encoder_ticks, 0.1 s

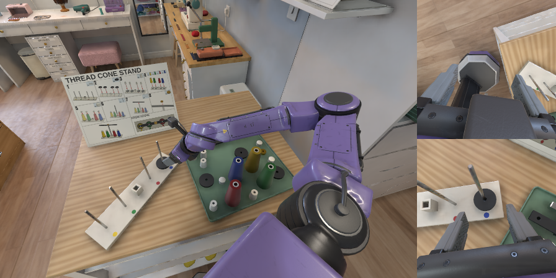R joints 98 77 67 130 39 55 32, 501 -233 103, 58 21 -78, 35 -94 0, 65. L joints 136 67 55 119 74 109 -134, 427 278 228, 0 0 -100, 56 -83 0, 94. Torso joints 688. Base. Camera 109 -53 643, 50 -45 -74, -67 -74 0
3161,2923,2813,3524,2496,2674,2409,65,3598,2806,2673,3402,2887,3283,528,94,688,0,0,2048

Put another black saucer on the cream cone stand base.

3210,3108,2817,3591,2689,2668,2086,65,3598,2806,2673,3403,2887,3283,529,94,688,0,0,2048
